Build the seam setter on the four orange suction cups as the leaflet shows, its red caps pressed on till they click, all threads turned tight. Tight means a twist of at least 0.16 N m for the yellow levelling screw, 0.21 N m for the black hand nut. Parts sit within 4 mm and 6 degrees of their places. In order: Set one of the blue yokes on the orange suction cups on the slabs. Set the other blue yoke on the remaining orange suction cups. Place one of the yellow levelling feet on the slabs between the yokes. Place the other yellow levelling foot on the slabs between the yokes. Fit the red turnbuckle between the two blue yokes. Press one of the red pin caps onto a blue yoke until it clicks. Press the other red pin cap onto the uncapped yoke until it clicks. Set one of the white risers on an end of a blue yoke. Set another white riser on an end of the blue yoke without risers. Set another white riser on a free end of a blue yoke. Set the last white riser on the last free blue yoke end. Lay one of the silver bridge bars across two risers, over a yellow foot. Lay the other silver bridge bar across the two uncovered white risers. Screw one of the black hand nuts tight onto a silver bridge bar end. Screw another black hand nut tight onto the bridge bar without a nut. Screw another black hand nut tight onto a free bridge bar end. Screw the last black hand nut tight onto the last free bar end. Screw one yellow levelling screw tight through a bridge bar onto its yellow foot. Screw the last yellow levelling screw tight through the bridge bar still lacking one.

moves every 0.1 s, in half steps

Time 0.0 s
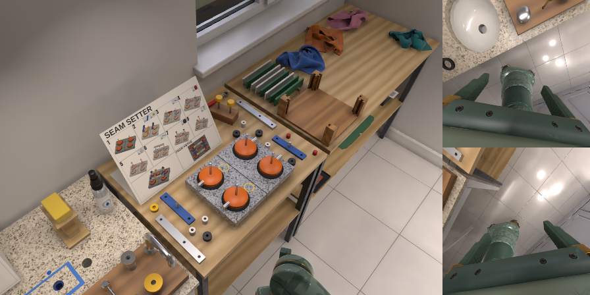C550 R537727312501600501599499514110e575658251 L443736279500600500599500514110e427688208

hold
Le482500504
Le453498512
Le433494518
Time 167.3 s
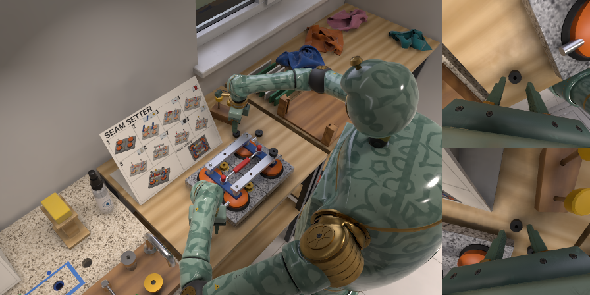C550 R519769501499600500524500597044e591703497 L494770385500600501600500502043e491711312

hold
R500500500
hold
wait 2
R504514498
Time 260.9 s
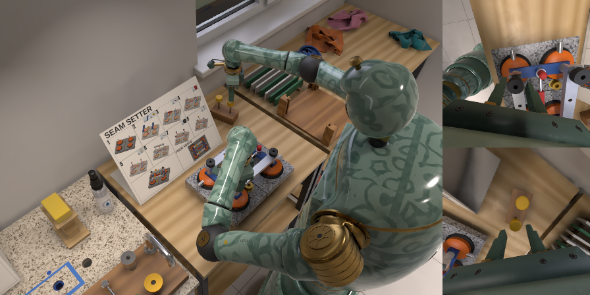C550 R514749525499600501498499600041e581691496 L517748417499600501458499591040e499717350

L502500500500494500500
L502500500500474500500
L500498500500448500500
L500498498500420498500e486480495
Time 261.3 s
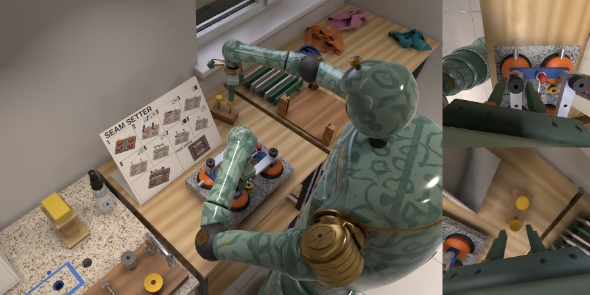C550 R514749525499600501498499600041e581691496 L517748417499600501441499581040e498715350

L500498498500398500500
L502500498500390500500e482476496
L502500500502390500500
L500498500500390500500
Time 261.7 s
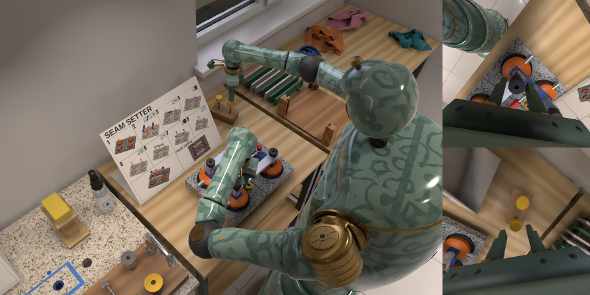C550 R514749525499600501498499600041e581691496 L517748417499600501401499514040e494710349

L500498498500388500500e484472499
L500498498500388500500
L502498500500388500500
L500498500500388500500e490476499
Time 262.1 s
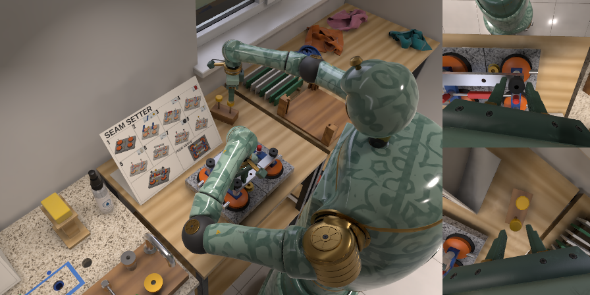C550 R514749525499600501498499600041e581691496 L517748417499600501424500435040e490703349

L500500500500390498500
L502500498500390500500
L500498498500388500500e488474501
L500498500500388500500
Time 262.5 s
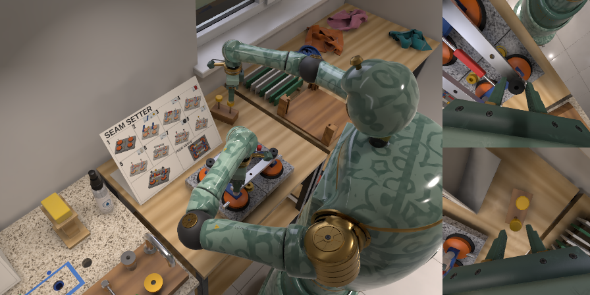C550 R514749525499600501498499600041e581691496 L517748417499600501497501400040e488698349

L500498500500390500500
L502498500500390500500e492476501
L502500498500390500500
L500500498500388500500
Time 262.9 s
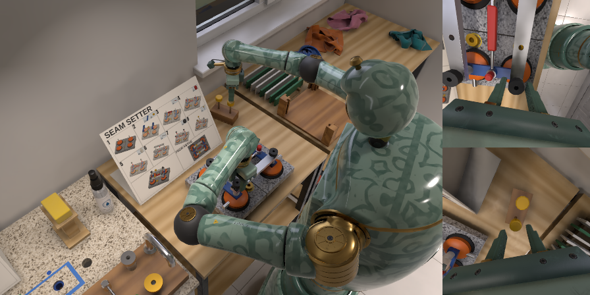C550 R514749525499600501498499600041e581691496 L517748417499600501572501431040e486692350

L500498500500388498500e494476503
L502498500500390498500
L502498498500390500500
L500498500500388500500e496474502
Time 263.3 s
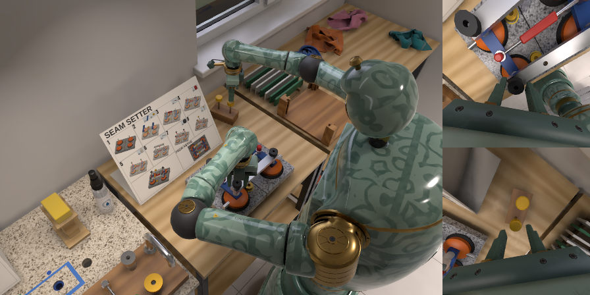C550 R514749525499600501498499600041e581691496 L517748416500600501600500508040e485686351

L500498500500388500500
L502500500500390500500
L502500500500392500500e498478504
L500498500500410498500
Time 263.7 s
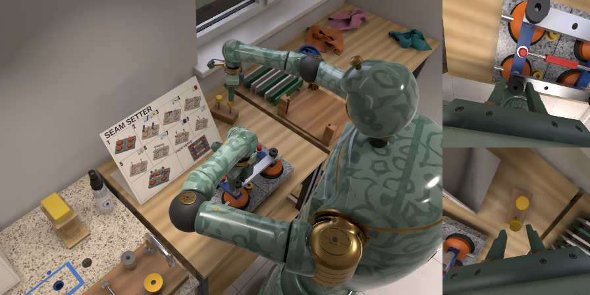C550 R514749525499600501498499600041e581691496 L517748417499600501561500579040e485681352

L500498498500434498478
L500498498500464500500
hold
hold
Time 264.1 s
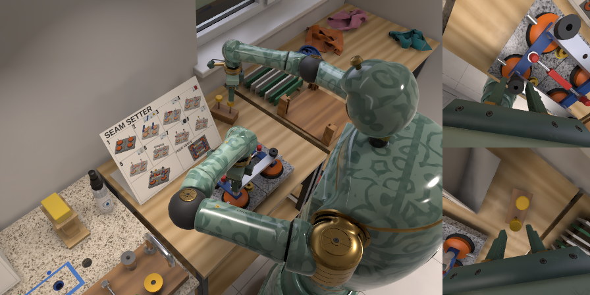C550 R514749525499600501498499600041e581691496 L517748416500600501533499594040e485678352

hold
L502500500500500500500
hold
hold
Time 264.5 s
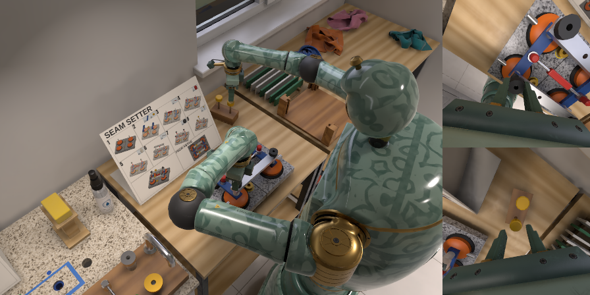C550 R514749525499600501498499600041e581691496 L517748416500600501533499594029e485678352

L502500500500504500500
L502500500500526500500
L502500500500552500500
L502500500500580500500
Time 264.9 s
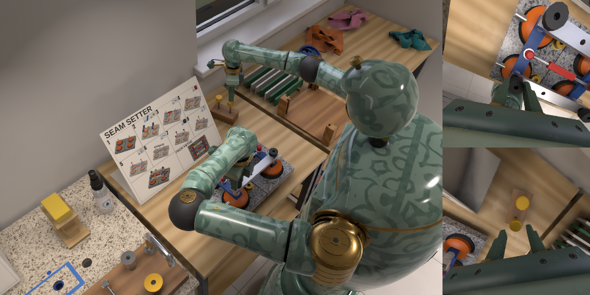C550 R514749525499600501498499600041e581691496 L517748416500600501558500582029e485679352

L502500500500602500500e501530494
L502500500502610500500
L502500500502612500500
L502500500500612500500
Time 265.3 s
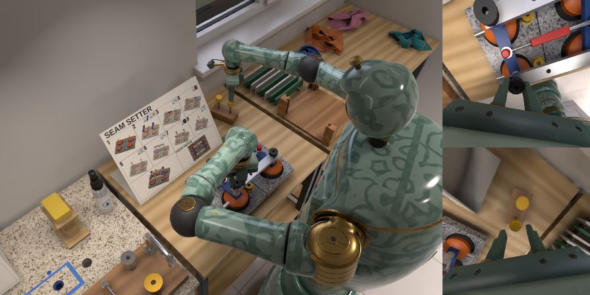C550 R514749525499600501498499600041e581691496 L517748416500600501599500513029e485685351

L502500500500610500500
L500500500502610500500e505534493
L500500500502612500500
L500500500502612500500
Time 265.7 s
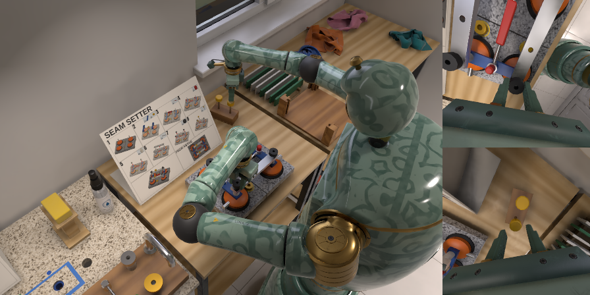C550 R514749525499600501498499600041e581691496 L517748416499600501576501435029e486691350

L500500500502612500500
L500500500502612500500e510532495
L500500500500612500500
L500500500500610500500
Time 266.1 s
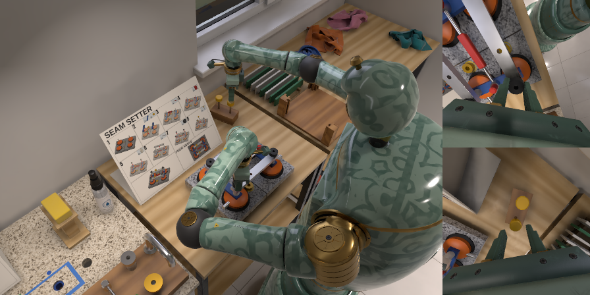C550 R514749525499600501498499600041e581691496 L517748416499600501502501400029e488697350

L500500500500610500500
L500500502500612500500e512532497
L500500502500612500500
L500500502500612500500
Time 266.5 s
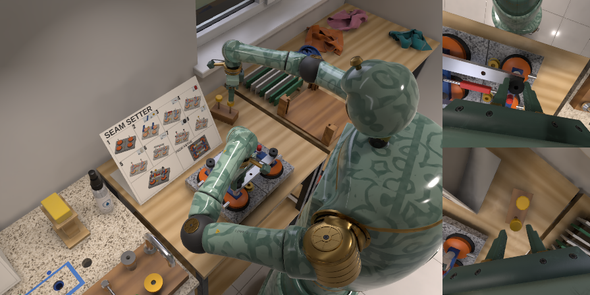C550 R514749525499600501498499600041e581691496 L517748416499600501427500432029e490703349

L500500502500612500500
L500500502500610500500e516532501
L500500502500610500500
L500500502500612500500
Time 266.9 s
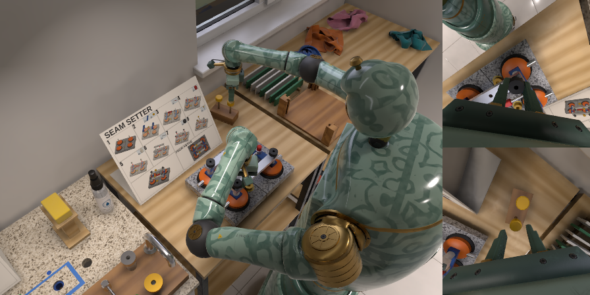C550 R514749525499600501498499600041e581691496 L517748416499600501400499509029e493709349

L500500502500612500500e520530502
L502500502500612500500
L502500502500608500500
L502500502500590500500
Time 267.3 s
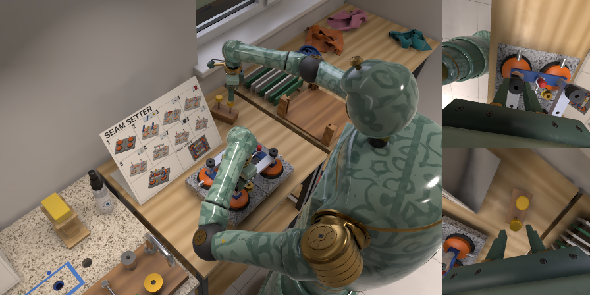C550 R514749525499600501498499600041e581691496 L517748416500600501438499578029e497714349

L502500502500566500500
L502500502500538500500e512516503
hold
hold
